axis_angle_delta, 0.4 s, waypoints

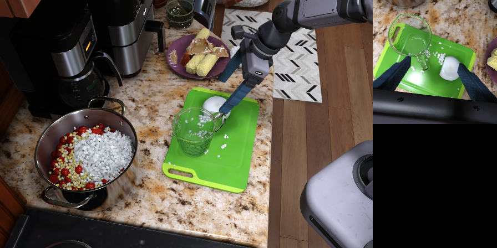R 476 119 158, 23 38 -90, 80 -59 -4, 107. Camera -17 589 910, 49 -35 -80, -57 -82 0

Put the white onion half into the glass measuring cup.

position: 4.8 -3.5 -5.1; rotation: -0.16 0.32 -0.93 11.6; gripper: 10.1
